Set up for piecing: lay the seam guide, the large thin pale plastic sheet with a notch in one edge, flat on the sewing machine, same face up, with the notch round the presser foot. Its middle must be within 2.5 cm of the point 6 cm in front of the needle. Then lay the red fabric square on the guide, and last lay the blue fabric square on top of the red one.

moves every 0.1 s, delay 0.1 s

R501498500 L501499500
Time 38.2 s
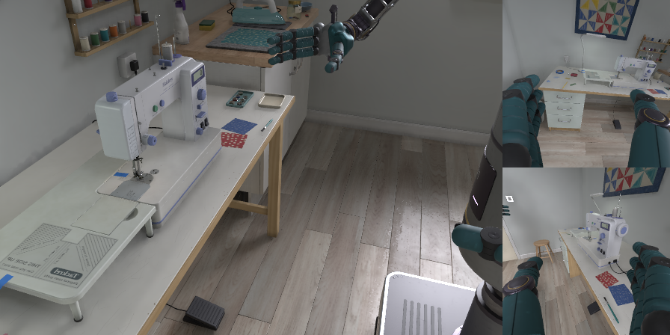C532 R540614598432512428427498569202t500381732i537616735m500616735r463616735e658520616 L563598328408511536535487593202t500620732i537383734m500383734r463383734e637479316

L497499502499500500500
L490500505497501500500
L479502511493501499500
L471503515489502498500
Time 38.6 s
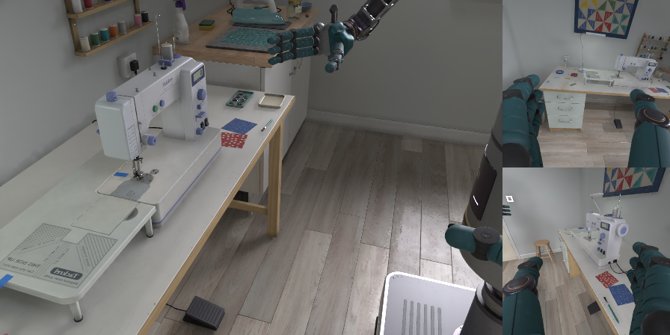C532 R541614598432512428427498569202t500381732i537616735m500616735r463616735e658520616 L560598329408512537536490593202t500620732i537383734m500383734r463383734e636478317

L464504519486502497500
L460504520483503496500
L459505521482504495500
L460504520481505495500
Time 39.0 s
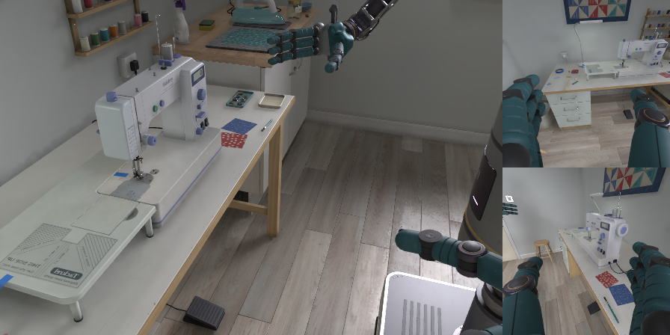C532 R540614598432512428427498569202t500381732i537616735m500616735r463616735e658520616 L544601337410523537540508591202t500620732i537383734m500383734r463383734e630473322

L463504519481505495500
L465504518481505495500
L466503518482506496500
L466503517482507496500
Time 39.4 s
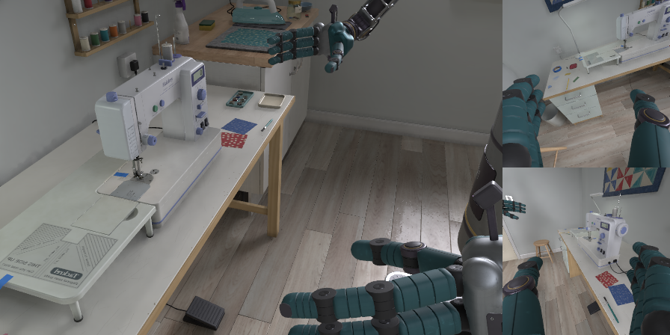C532 R540614599432512428427498569202t500381732i537616735m500616735r463616735e658519616 L527605346415538537549530582202t500620732i537383734m500383734r463383734e623464334

L467504516482507495500
L468503516482507495500
L468503516482507496500
L468503515483508496500e493493513
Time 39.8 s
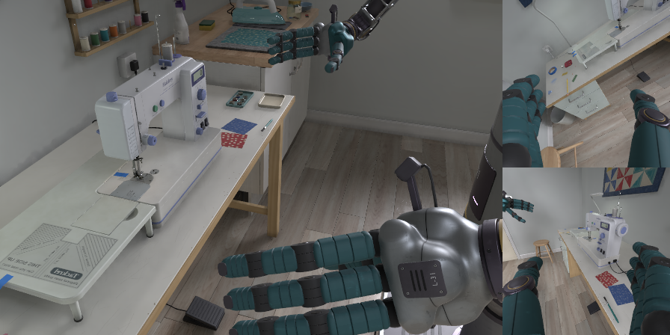C532 R540614599432512428427498569202t500381732i537616735m500616735r463616735e658519616 L515608352421550536559544568202t500620732i537383734m500383734r463383734e620461339

L469503515483509496500
R501498499 L469503513483509495500
L470504515484510495500
L469504515484510496500
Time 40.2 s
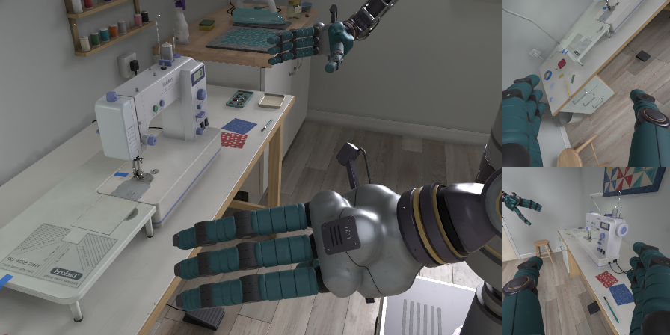C532 R540614598432512428427498569202t500381732i537616735m500616735r463616735e658519616 L500611359431564534571554545202t500620732i537383735m500383734r463383734e614459345

L469504514485511496500
L469504514485511496500
L469504514486511496500
L470505514487511496500
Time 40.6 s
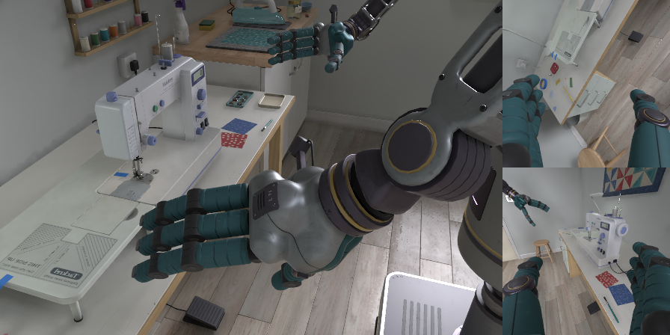C532 R540614598432512428427498569202t500381732i537616735m500616735r463616735e658519616 L489614364440573531580556524202t500620732i537383735m500383735r463383735e609460347

L471504513487511497500e472507514
L471505513487511497500e471508516
L470505514488511497500e468509520
L469507515488512496500e463512524
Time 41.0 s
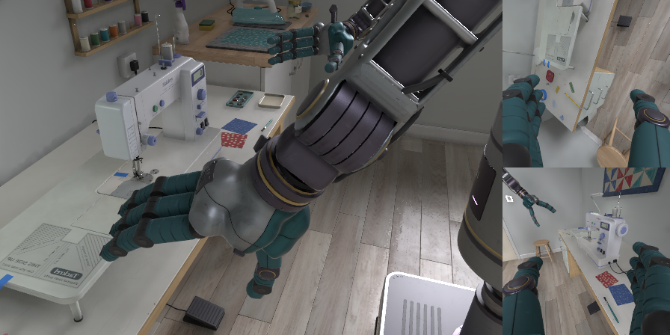C532 R540614598432512428427498569202t500381732i537616735m500616735r463616735e658519616 L477617369449582528585553499202t500620732i537383735m500383735r463383735e597463353

L467508516488513495500e461514526
L467510517489514495500e459517530
L466511517489514495500e457520534
L465512518489514495500e457524535
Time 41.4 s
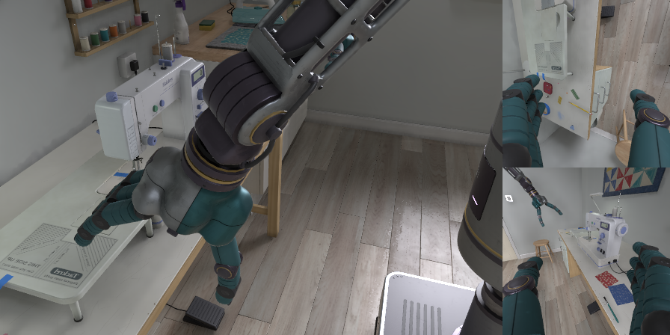C532 R540614598432512428427498569202t500381732i537616735m500616735r463616735e658519616 L464622376462589525586544474202t500619732i537383735m500383735r463383735e582469362

L463512518490514496500e457529535
L462515518490514496500e457535534
L461518519491515496500e457542532
R501498499 L460520520492515495500
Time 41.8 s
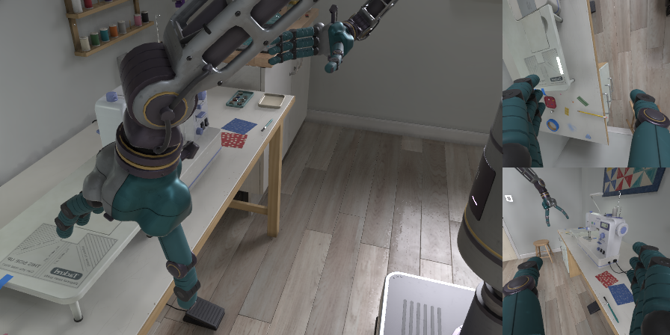C532 R540614599431512428427498569202t500381732i537616735m500616735r463616735e659519616 L446629384476595519580530448202t500619732i537383735m500383735r463383735e561485378

L459523519493513496500
L459527519495510498500
L462529517496507500500
L468530514498503501500
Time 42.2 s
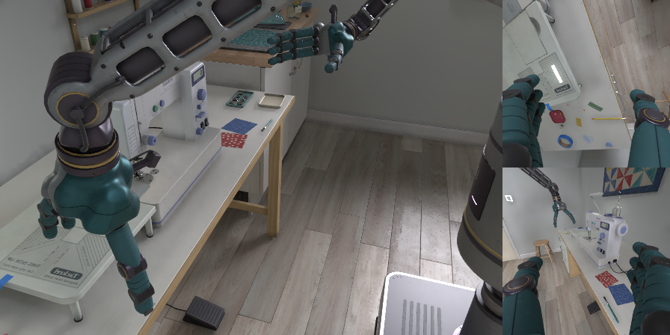C532 R540614598432512428427498569202t500381732i537616735m500616735r463616735e659519616 L430639391487598515571520433202t500619732i537383735m500383735r463383735e545511389

L475528511
L484524505
L491517502
L496508500
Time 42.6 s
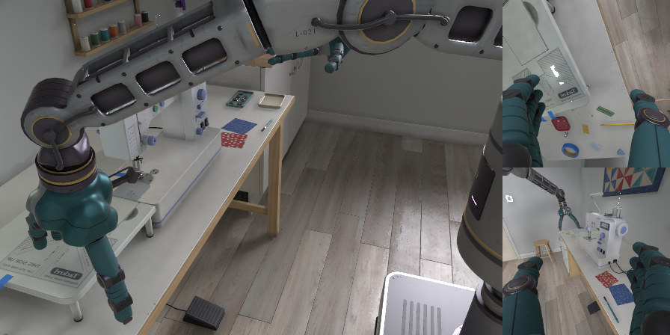C532 R540614598432512428427498569202t500381732i537616735m500616735r463616735e659519616 L422650395487598514571519432202t500619732i537383735m500383735r463383735e539528393

hold
hold
hold
hold
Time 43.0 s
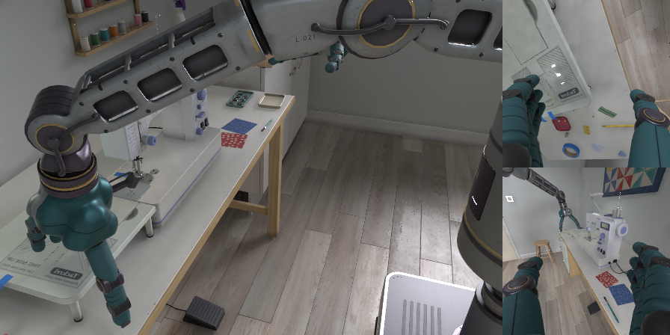C532 R541614599432512428427498569202t500381732i537616735m500616735r463616735e659519616 L421650395485598514571520433202t500619732i537383735m500383735r463383735e540527392

hold
L502497498
L503497497
L502497498
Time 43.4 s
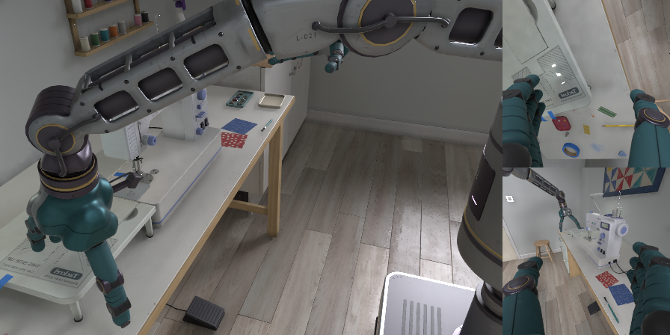C532 R540614598432512428427498569202t500381732i537616735m500616735r463616735e659519616 L422650395485598514571521433202t500619732i537383735m500383735r463383735e540526392

hold
hold
L504503500
L508508501
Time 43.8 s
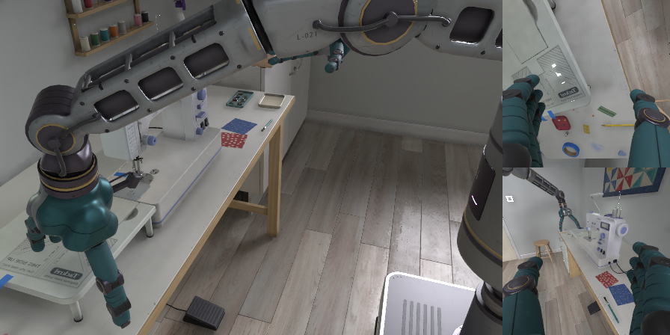C532 R540614598432512428427498569202t500381732i537616735m500616735r463616735e659519616 L422650395485598514571521433202t500619732i537383735m500383735r463383735e540526392

L509515501
L508518501500501500500
L506519500
L504516500
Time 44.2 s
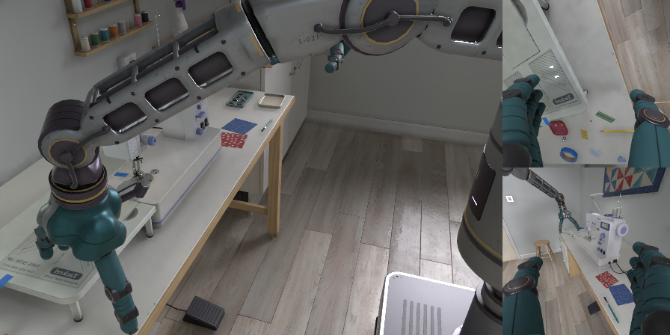C532 R540614598432512428427498569202t500381732i537616735m500616735r463616735e659519616 L424657395485598514570520432202t500619732i537383735m500383735r463383735e540526391

L502510500
L502506500
L503505499
hold
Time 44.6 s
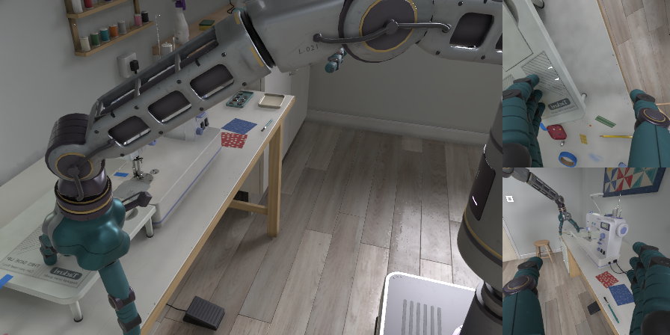C532 R541614598432512428427498569202t500381732i537616735m500616735r463616735e659519616 L425661395484598515570522432202t500619732i537382734m500382734r463382734e540528391

L502502499499500499500
hold
Lm500502501r500502501
L503501500i500502501
L507501505499497498500
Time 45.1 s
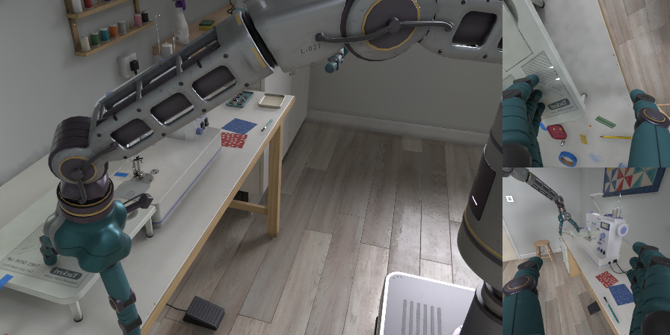C532 R540614598432512428427498569202t500381732i537616735m500616735r463616735e658519616 L425661395483597516570523432202t500619732i537382734m500382734r463382734e540527390

L512501511499494498500
L519501521498490498500
L525501528498487498500m500502501r500503501
L529501535498485498500
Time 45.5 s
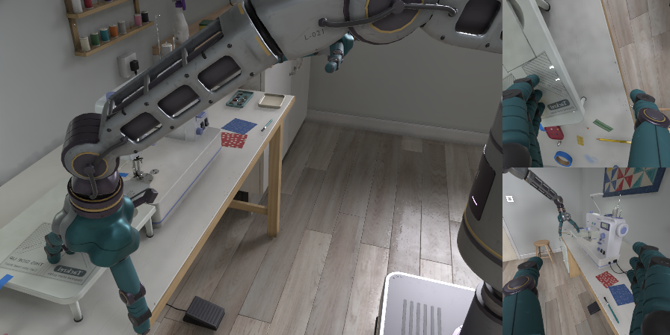C532 R540614598432512428427498569202t500381732i537616735m500616735r463616735e659519616 L428661399482597515575523439202t500620732i537383735m500382734r463382734e541520392

L531501538498483497500m500503501
L531501542499482496500r500503501
L529500543499482496500i500502501
L527501543499482496500
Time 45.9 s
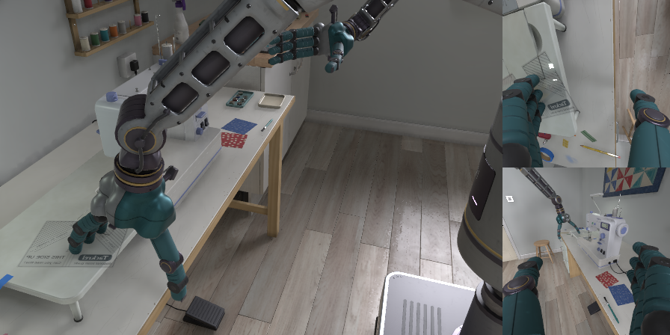C532 R540614599432512428427498569202t500381732i537616735m500616735r463616735e658519616 L440661416478597509590524463202t500620732i537383735m500383735r463383734e546503408

L526501544499482496500
L524501544498482496500i500501500
L522502544499482496500r500503501
L519502540499484496500
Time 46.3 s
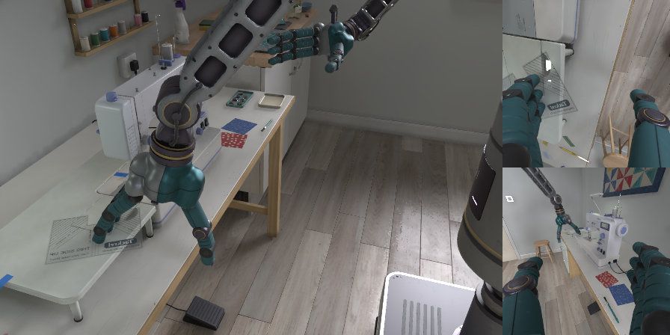C532 R541614599432512428427498569202t500381732i537616735m500616735r463616735e659519616 L449661434476597503597524490202t500620732i537384735m500383735r463383734e550497429

L515502534499486496500
L512502526499490496500
L508501518499493496500r500504502
L505497509
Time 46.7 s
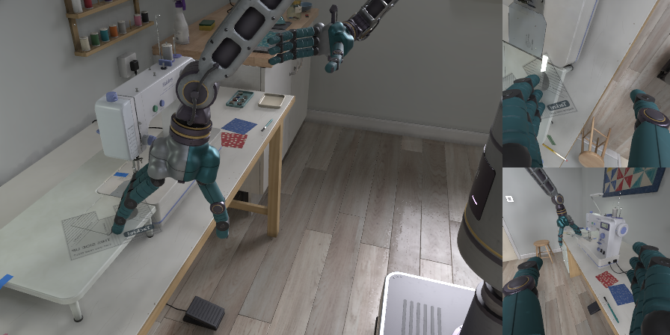C532 R541614599432512428427498569202t500381732i537616735m500616735r463616735e658519616 L454661445476597499597524508202t500620732i537383734m500383734r463382734e553496442

R500498498 L502492503
L498491495500505498500r500504501
L494491489501508498500i500499500m500501500r500501500
L491494483501513499500i500499500m500499500r500498499
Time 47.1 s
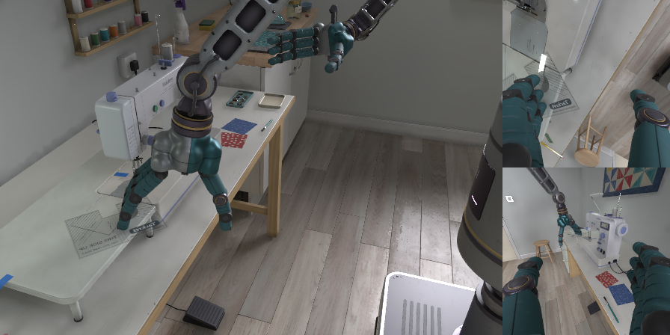C532 R540614599432512428427498569202t500381732i537616735m500616735r463616735e658519616 L455659448478598498597522509202t500620732i537384735m500385735r463386736e555496444

L488494480501516499500m500498499r500497499
R501498499 L488495480500518500500
L489496481501518500500
L489497482501518501500
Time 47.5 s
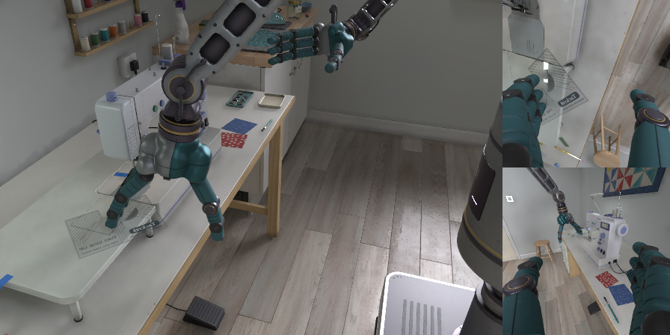C532 R540614599432512428427498569202t500381732i537616735m500616735r463616735e659519616 L451657441480598502597520487202t500619732i537383735m500384735r463384735e551496432

L490497481501517501500
L490498483501517500500
L490498483501517500500
L490498483501518500500
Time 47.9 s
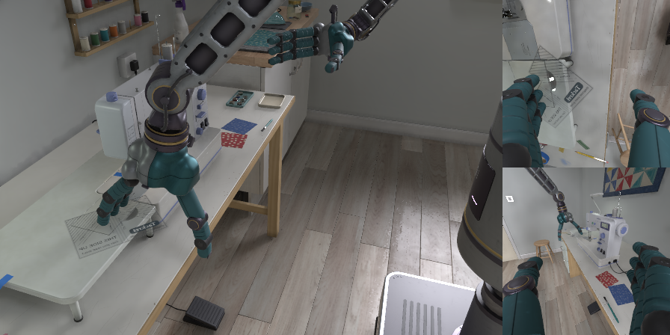C532 R541614599432512428427498569202t500381732i537616735m500616735r463616735e659519616 L446657434481598508589520459202t500619732i537383735m500383734r463384735e547500416

L490499482501518501500
L489499482501517501500
L489500481501517501500
L488500481501517501500
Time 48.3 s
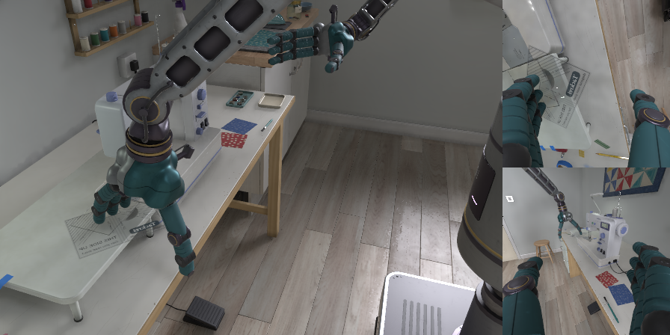C532 R540614599432512428427498569202t500381732i537616735m500616735r463616735e659519616 L442657428484598512577520439202t500619732i537383735m500383734r463384735e545504407

L488502480501516501500
L490503483501512501500
L493504486501508501500
L497505493501504501500
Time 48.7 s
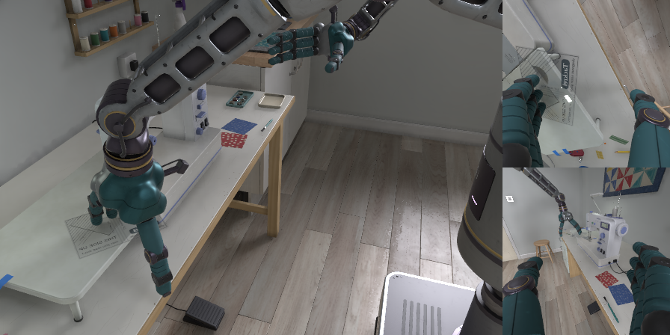C532 R540614599432512428427498569202t500381732i537616735m500616735r463616735e659519616 L437658421487598516561520423202t500619732i537383735m500383734r463384735e543512399

L499506497
L500506499
L501505499
hold
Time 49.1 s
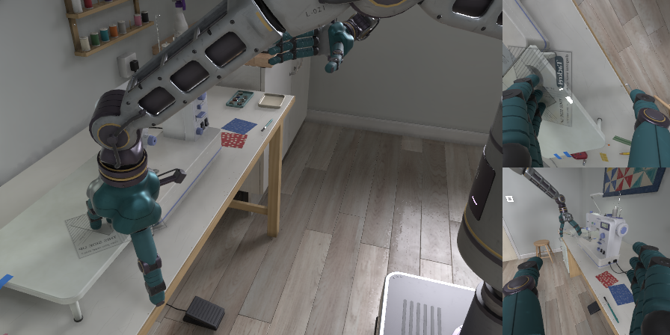C532 R541614599432512428427498569202t500381732i537616735m500616735r463616735e659519616 L436661419487598518557522421202t500619732i537383735m500383734r463383735e542515396

Li500501500
Lm500501501
hold
L502501500i500502501
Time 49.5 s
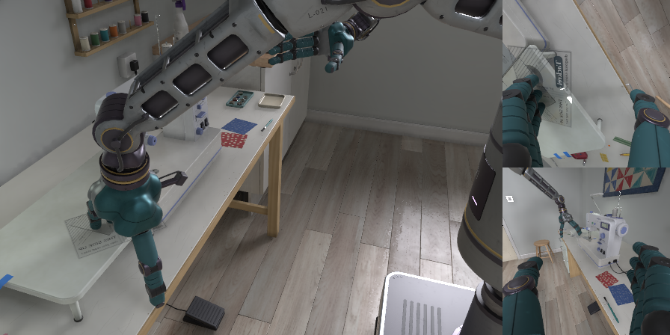C532 R540614599432512428427498569202t500381732i537616735m500616735r463616735e658519616 L436661419486597518557523421202t500619732i537382734m500382734r463383734e542515395

L506501502498498498500
L511501506498497498500m500502501
L518501511498495498500i500503501
L524502514498494498500
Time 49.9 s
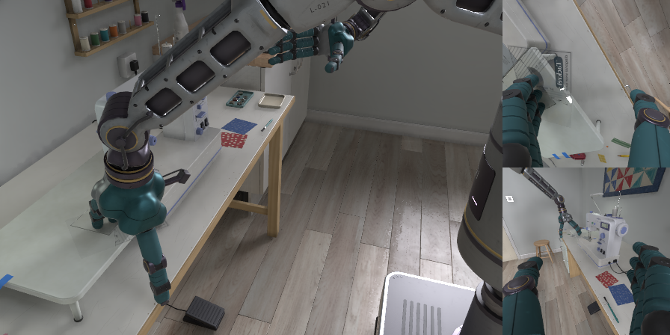C532 R540614599432512428427498569202t500381732i537616735m500616735r463616735e659519616 L438661420486597518560523423202t500620732i537382734m500382734r463382734e543513396

L529502518498493498500
L531502522498492498500m500503501r500502501
L532501525498492498500
L531501526498492497500
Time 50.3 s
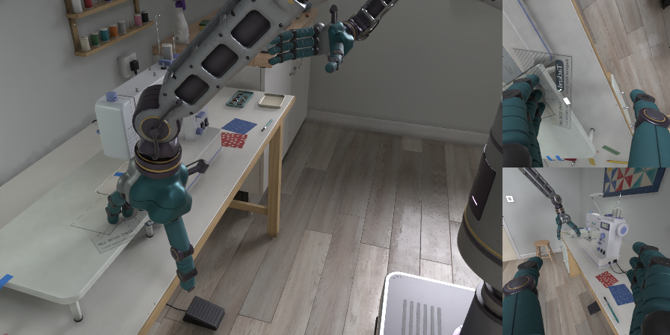C532 R541614599432512428427498569202t500381732i537616735m500616735r463616735e659519616 L449661428483597516568523431202t500620732i537383734m500382735r463382734e546503400

L529501528498492497500m500503501
L527502529499492497500
L526502530499492497500r500502500
L525502531498492497500
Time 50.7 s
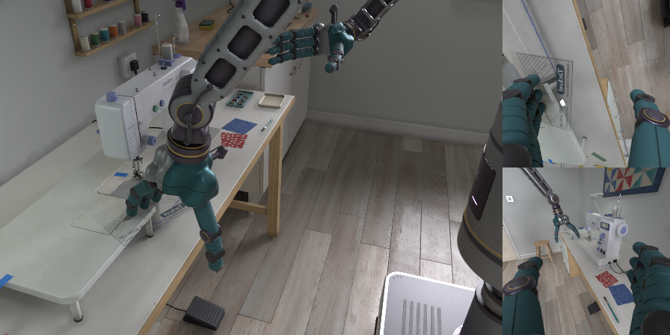C532 R540614599432512428427498569202t500381732i537616735m500616735r463616735e658519616 L459661439481597514577524441202t500620732i537383734m500383735r463383735e550495409

L523501532498492497500
L521501533498493497500
L518502529498494497500
L514502525498495497500
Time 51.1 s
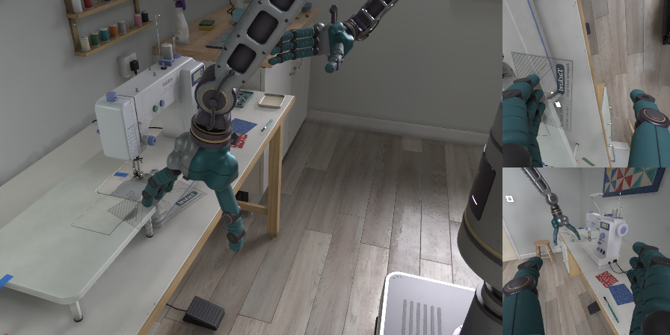C532 R541614599432512428427498569202t500381732i537616735m500616735r463616735e658519616 L467661452479597512584524451202t500620732i537383734m500383735r463383734e553490422

L511502519499496497500
L508502513499497497500r500502501
L505502507m500502500
R500498498
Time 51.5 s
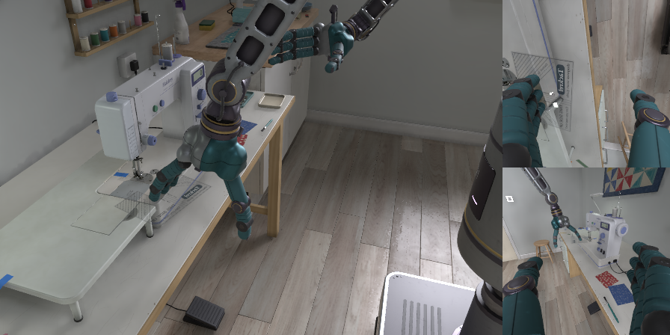C532 R541614599432512428427498569202t500381732i537616735m500616735r463616735e658519616 L470661459478597511587524457202t500620732i537383734m500383734r463383734e555488431

hold
Lr500502502
Lm500502501
R501498499 L503501500
L503501504499500497500
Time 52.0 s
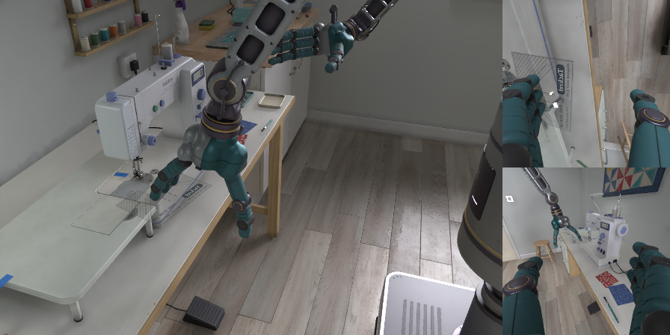C532 R540614599432512428427498569202t500381732i537616735m500616735r463616735e658519616 L470661460479597511587524457202t500620732i537383734m500383734r463383735e555488432

L504501508499499497500m500502501
L505501512499498497500r500503500
L505501513i500501501
L505501513498498497500m500502501e501508523
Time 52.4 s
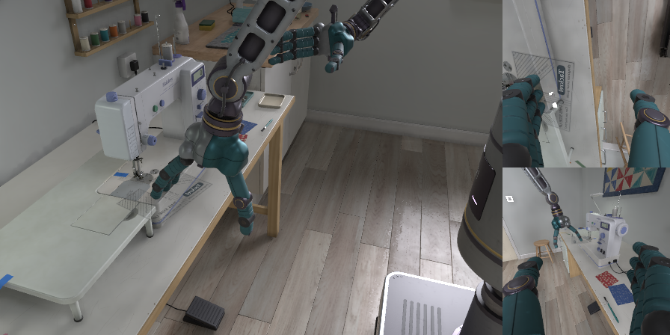C532 R541614599432512428427498569202t500381732i537616735m500616735r463616735e659519616 L471661462479597510588524459202t500620732i537384735m500383734r463382735e556488434

L505501511499497498500e502508524
L506501513499497498500e502508523
L505502512499496498500
L506501513499494497500r500502501
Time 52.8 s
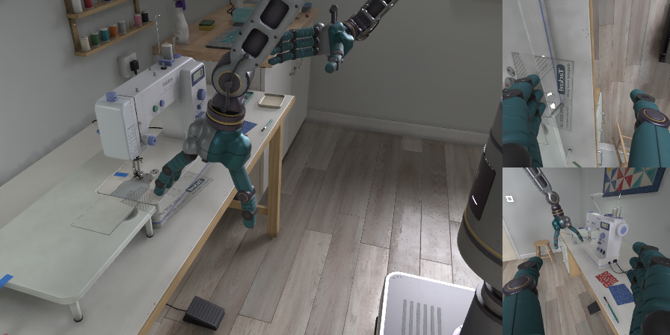C532 R541614599432512428427498569202t500381732i537616735m500616735r463616735e659519616 L472661468478597509590523463202t500620732i537383735m500384735r463383734e559488443

L505501512499493497500m500501501
L505502513499493497500i500501500
L504502513499493498500
L504502512499494498500
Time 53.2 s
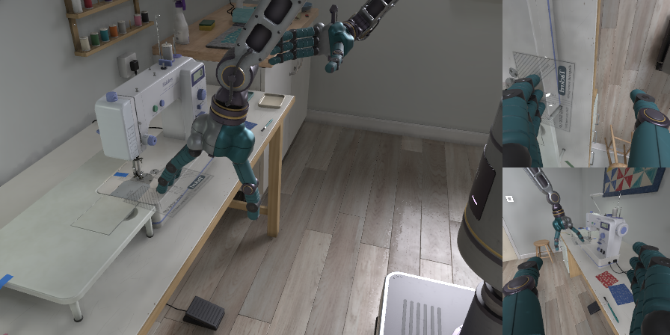C532 R541614599432512428427498569202t500381732i537616735m500616735r463616735e659519616 L473661472478597507593523472202t500620732i537384735m500384735r463383734e560488448

L503502511499495497500
L502501506
hold
Li500501500m500501500
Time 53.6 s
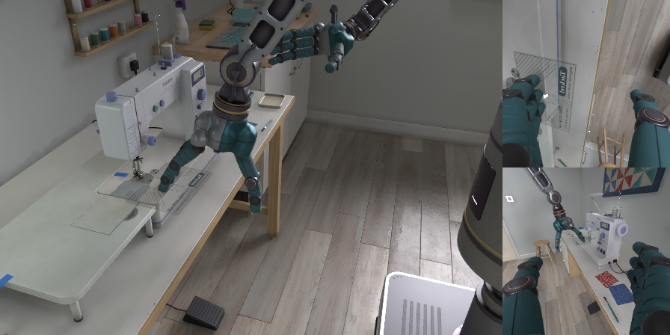C532 R541614599432512428427498569202t500381732i537616735m500616735r463616735e658519616 L474661477477597505595523480202t500620732i537384735m500383735r463383734e563489455

Li500499500
Li500500501
L502501503499498497500i500500501
L502501506499496497500i500501500
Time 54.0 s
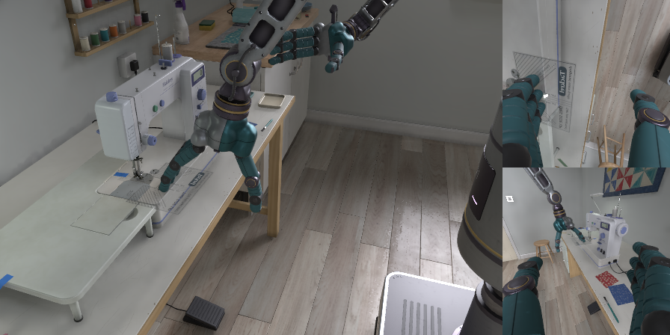C532 R541614599432512428427498569202t500381732i537616735m500616735r463616735e658519616 L474661477477597505595523480202t500620732i537383735m500383735r463383734e563489455

L501501505499496498500
L500501502r500503502
hold
L499501498
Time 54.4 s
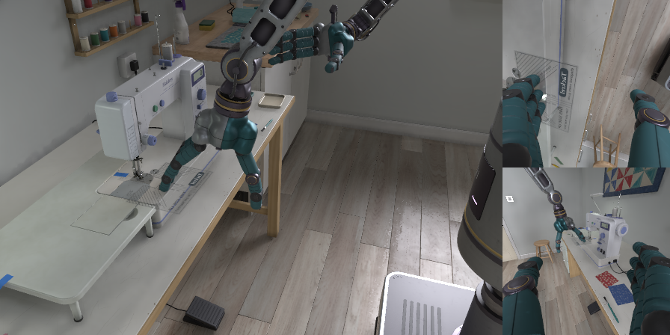C532 R541614599432512428427498569202t500381732i537616735m500616735r463616735e658519616 L474660478477597503596523485202t500620732i537384735m500384735r463383735e564490459

L498501498
L498501497500501497500
L497501497r500501500
L497502497500502497500
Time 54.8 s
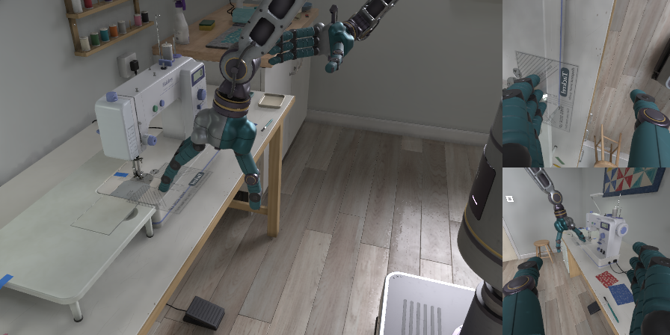C532 R541614599432512428427498569202t500381732i537616735m500616735r463616735e659519616 L473660478477597504596523484202t500620732i537384735m500384735r463385736e564490458

L498502498i500499499
Lm500499500r500499499
Lr500498499
Li500499500
L500501500r500498499
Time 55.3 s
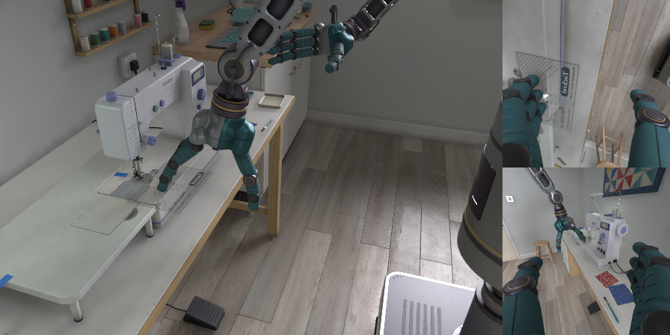C532 R541614599432512428427498569202t500381732i537616735m500616735r463616735e658519616 L473660478477597504596523483202t500620732i537383734m500383735r463385735e563490458

L501501502500498497500
L502500505500495497500
L502500510500492498500i500501501m500501500r500499500
L502501513500490498500
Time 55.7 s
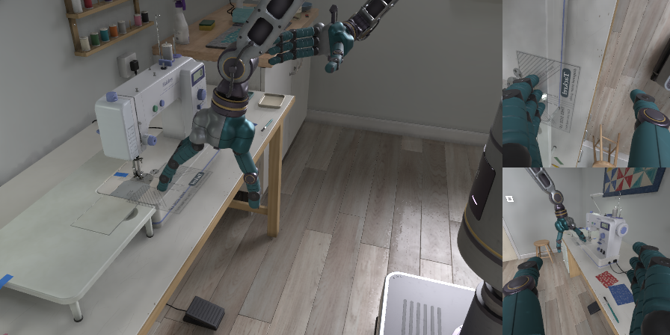C532 R541614599432512428427498569202t500381732i537616735m500616735r463616735e658519616 L473660479478597503597523487202t500620732i537382734m500383735r463382734e564491459

L501501514500490498500
L500501512500491498500r500502501
L499501506499495498500i500501500
L499501501499498498500
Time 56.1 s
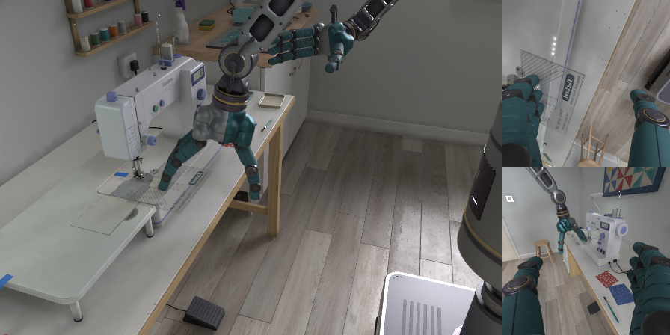C532 R541614599432512428427498569202t500381732i537616735m500616735r463616735e658519616 L473660484477597500597523501202t500620732i537383735m500383734r463381734e567493467

R500498498 L500501497i500501500r500503501
L500501497r500503501
L500501497
Lr500503501
